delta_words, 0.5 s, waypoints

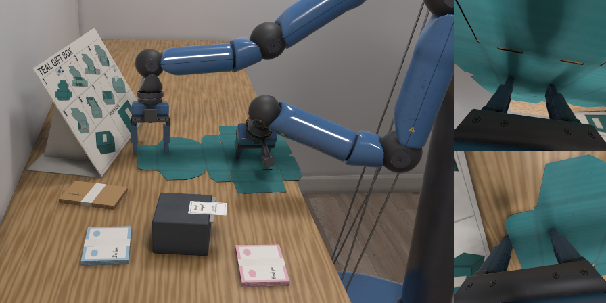R -178 676 1504, 2 99 -17, 99 1 13, 72. L 87 672 1489, -8 76 64, -99 0 -12, 60. Base. Camera 1492, 2 41 91, 100 -4 0

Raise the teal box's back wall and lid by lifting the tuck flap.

R right 6 up 2 away 2 tipnear 7 ccw 1 tipleft 13 close 6 L left 1 down 8 tipnear 1 close 1 B501500500
